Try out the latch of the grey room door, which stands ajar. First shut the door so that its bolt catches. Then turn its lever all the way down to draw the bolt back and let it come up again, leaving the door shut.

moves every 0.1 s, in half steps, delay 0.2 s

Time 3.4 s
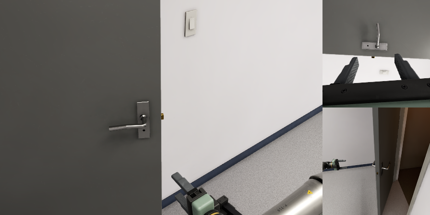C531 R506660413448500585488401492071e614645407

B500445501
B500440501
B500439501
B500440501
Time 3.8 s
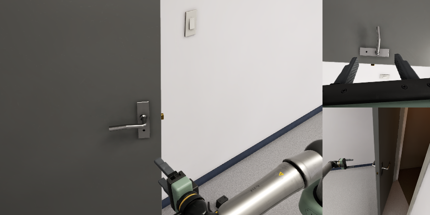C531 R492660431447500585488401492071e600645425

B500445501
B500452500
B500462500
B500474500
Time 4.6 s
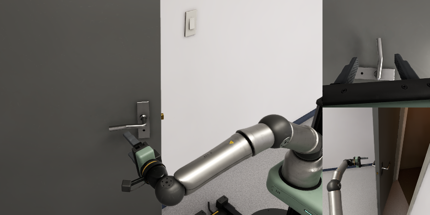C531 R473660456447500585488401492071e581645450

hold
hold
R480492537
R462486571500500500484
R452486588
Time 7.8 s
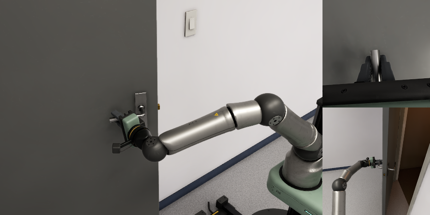C531 R456657497437500577488401490016e580633469

R467498598500484502500
R465498595500482502500
R462498591500482502500
R460498587500484502500
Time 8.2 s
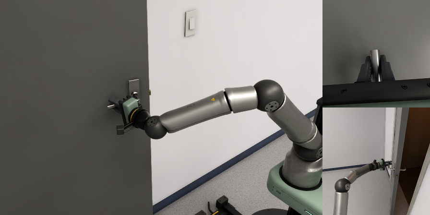C531 R450657520426500567489401489016e579629479

R459498579500486502500
R462498569500486502500
R466498556500488502500
R471498546498490502500
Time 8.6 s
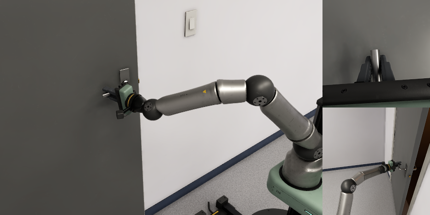C531 R441657539418501557491401487016e573631489

R476500535498492502500
R481500526498494502500
R488500516
R491500509498498502500
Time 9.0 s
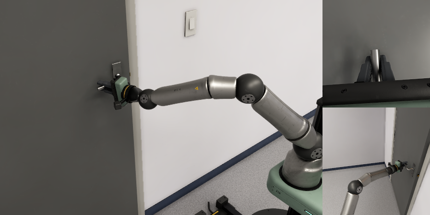C531 R435657550413501549492401487016e569634497

R493500505
R491498509
R489500511498498502500
R487500514
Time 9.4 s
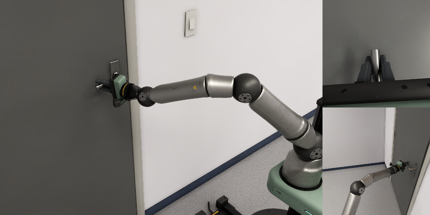C531 R434657552412501548492401487016e569635498

R486500516498496502500
R482498518
R480498522
R480498522498498502500
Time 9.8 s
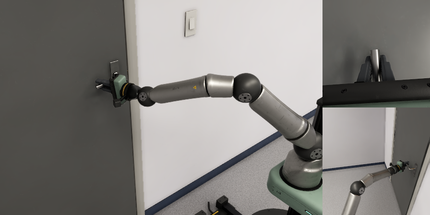C531 R433657552412501547492401486016e569635500

R482498520
R482498520
hold
hold
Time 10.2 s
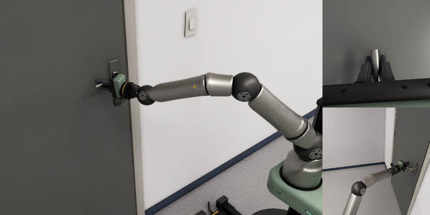C531 R433657553411501546492401486016e568635501

R480498522
R479498525
R477498527
R477498529
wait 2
R490512515506504499500
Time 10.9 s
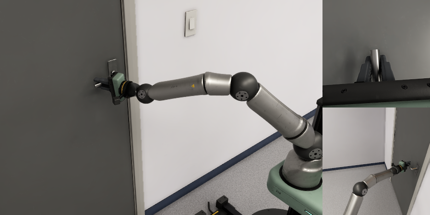C531 R431657555411501545492401487016e568636503

R494526515513506494500
R496538515521504488500
R498544516526504483500
R500544520528504483500
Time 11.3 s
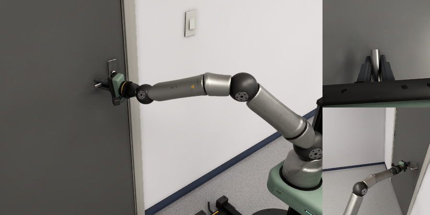C531 R431659555411501546488403480016e567637502

R503544522526504483500
R505544524526504485500
R507544525528506485500
R509544529528506485500
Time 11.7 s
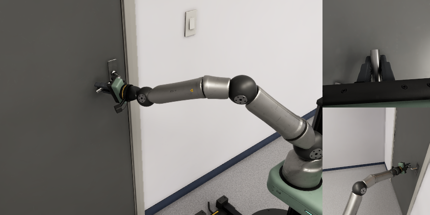C531 R432664556411506545475411461016e566638500

R511544529526504485500
R514542531526502485500
R516542530523502487500
R516540530515502492500
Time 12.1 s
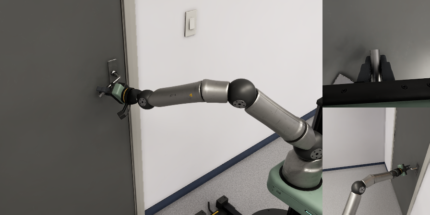C531 R434669558412508548462427443016e565639496

R516538530508502497500
R513536529
hold
hold
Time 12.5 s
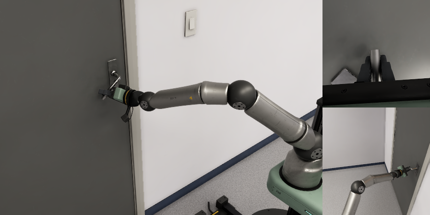C531 R435671559413508548459436435016e565639496

R505522522487504510500
R496508515474504517500e495506509
R489496507466502522500e496504515
R487492506462502523500e499498526
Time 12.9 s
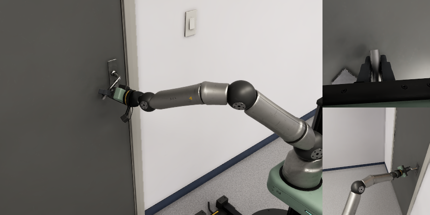C531 R434670558413506549462430440017e564640495

R489490507462500521500e504494530
R489490507462498521500
R491490507460498521500
R491490507462498521500
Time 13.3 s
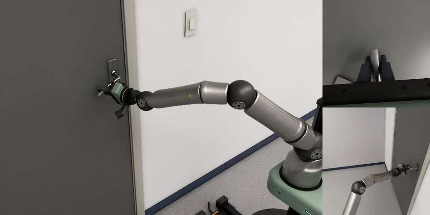C531 R432664556413502548475413457016e565640497

R493494507466498518500
R493498509471496513500
R493502509477496509500
R495508509483498506500
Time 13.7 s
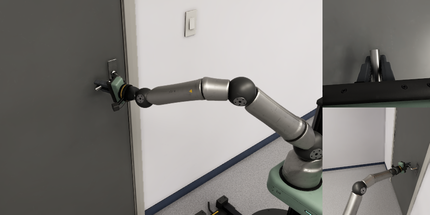C531 R431659555412500548487404476016e566638500

R495510509487498506500
R495512509488498503500
R495512509490498501500
R495512509490500501500
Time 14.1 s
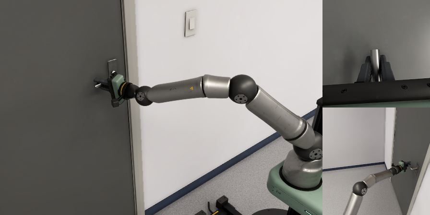C531 R431657555412499548492402482016e567637502

R495510509
R495510507
R495508507
hold
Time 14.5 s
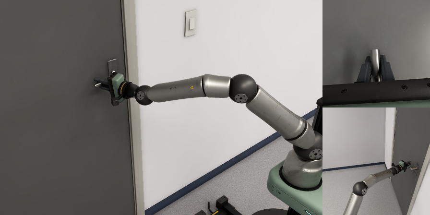C531 R431657555412499548493401485016e567637502

hold
R496504504496498500540
R500500502496498500540
R517498490498498500540
R537498473498500500540
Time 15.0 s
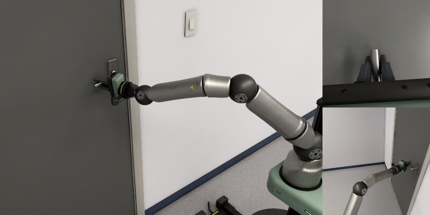C531 R431657556412499548493401486045e567637503

R556500465498500500540
R570502462500500500518
R578500459
R577500457
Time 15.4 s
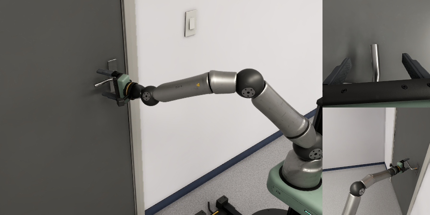C531 R441657551412500547493401487110e577627500

R572500461e558458481
R559502469e548470484
R532502482
hold
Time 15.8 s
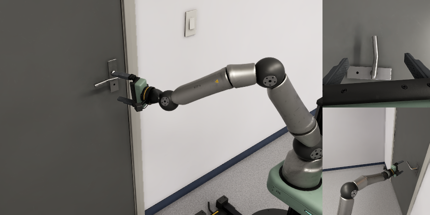C531 R457657542412500547493401486110e590618497

R500500500
R500500500
hold
hold
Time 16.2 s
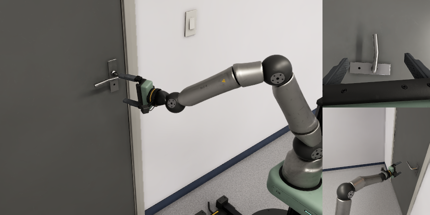C531 R460657540412500547493401487110e591617496

hold
hold
hold
hold
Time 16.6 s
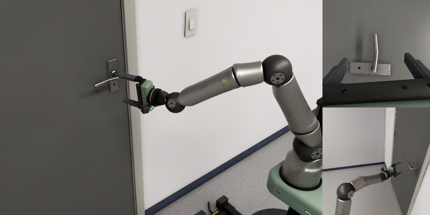C531 R459657540412500547493401487110e591617496

hold
hold
hold
hold
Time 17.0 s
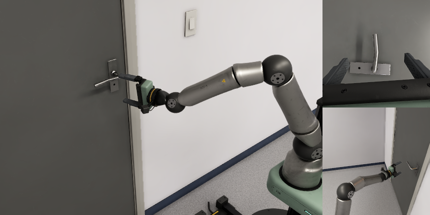C531 R459657540412500547493401487110e591617496

done
